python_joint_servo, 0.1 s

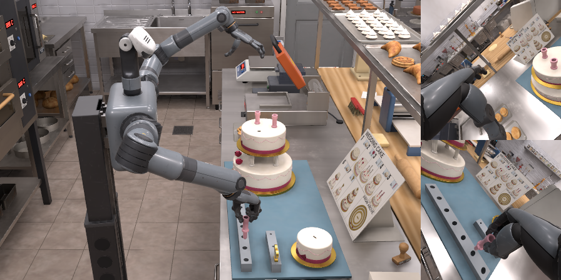R joints 74 115 -102 130 -105 23 -158, 406 -291 169, 0 0 -100, 95 30 0, 15, tips 17 32 123, 25 63 125, 6 63 125, -13 41 62. L joints 35 96 -5 87 102 -82 -8, 543 512 483, 0 0 -100, -96 27 0, 96, tips 17 37 106, 32 -130 106, 6 -131 107, -20 -130 104. Torso joints 813. Base. Camera 148 -1612 1138, 10 89 -45, 99 -12 -2
right.servo_j([1.295, 2.014, -1.780, 2.271, -1.839, 0.400, -2.758])
right.gripper.move(0.015)
right.move_thumb(0.017, 0.032, 0.123)
right.move_index(0.025, 0.063, 0.125)
right.move_middle(0.006, 0.063, 0.125)
right.move_ring(-0.013, 0.041, 0.062)
left.servo_j([0.605, 1.676, -0.081, 1.514, 1.783, -1.431, -0.131])
left.gripper.move(0.096)
left.move_thumb(0.017, 0.037, 0.106)
left.move_index(0.032, -0.130, 0.106)
left.move_middle(0.006, -0.131, 0.107)
left.move_ring(-0.020, -0.130, 0.104)
torso.move(0.813)
base.move(0.000, 0.000, 0.000)

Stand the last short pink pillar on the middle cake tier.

right.servo_j([1.367, 1.949, -1.683, 2.336, -1.935, 0.572, -2.497])
right.gripper.move(0.000)
right.move_thumb(0.018, 0.044, 0.120)
right.move_index(0.024, 0.056, 0.123)
right.move_middle(0.006, 0.056, 0.122)
right.move_ring(-0.013, 0.041, 0.059)
left.servo_j([0.614, 1.670, -0.087, 1.510, 1.778, -1.434, -0.132])
left.move_index(0.031, -0.129, 0.107)
left.move_middle(0.006, -0.131, 0.108)
base.move(0.000, 0.000, 0.001)
